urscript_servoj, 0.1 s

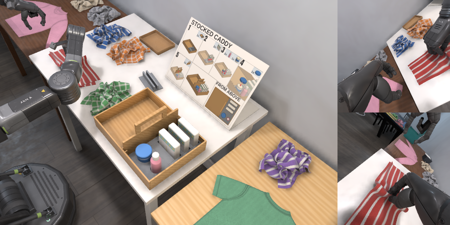R joints 102 3 -87 61 111 -63 -36, 548 132 889, 0 0 -100, 0 100 0, 0, tips 14 36 125, 25 48 125, 7 51 125, -10 43 56, -22 42 51. L joints 116 73 -80 114 80 -84 41, 490 335 1003, 1 1 -100, -100 0 -1, 45, tips 15 -17 124, 23 -77 125, 6 -77 125, -10 -40 66, -22 -39 59. Torso joints 178. Base. Camera 200 -1038 1805, 41 51 -76, 78 -63 1
servoj([1.7863, 0.0535, -1.5159, 1.0715, 1.9449, -1.1014, -0.6249]) # right
rq_move(255) # right
set_thumb([0.014, 0.036, 0.125]) # right
set_index([0.025, 0.048, 0.125]) # right
set_middle([0.007, 0.051, 0.125]) # right
set_ring([-0.010, 0.043, 0.056]) # right
set_little([-0.022, 0.042, 0.051]) # right
servoj([2.0273, 1.2698, -1.3913, 1.9906, 1.3967, -1.4598, 0.7144]) # left
rq_move(135) # left
set_thumb([0.015, -0.017, 0.124]) # left
set_index([0.023, -0.077, 0.125]) # left
set_middle([0.006, -0.077, 0.125]) # left
set_ring([-0.010, -0.040, 0.066]) # left
set_little([-0.022, -0.039, 0.059]) # left
set_torso([0.178])
set_base([0.000, 0.000, 0.0000])

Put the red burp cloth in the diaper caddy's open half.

servoj([1.8134, 0.0502, -1.4944, 1.0611, 1.9543, -1.1343, -0.6174]) # right
set_thumb([0.020, 0.076, 0.103]) # right
set_index([0.017, 0.029, 0.115]) # right
set_middle([0.005, 0.033, 0.114]) # right
set_ring([-0.011, 0.043, 0.056]) # right
set_little([-0.021, 0.041, 0.052]) # right
rq_move(136) # left
set_ring([-0.010, -0.041, 0.066]) # left
set_little([-0.021, -0.039, 0.059]) # left
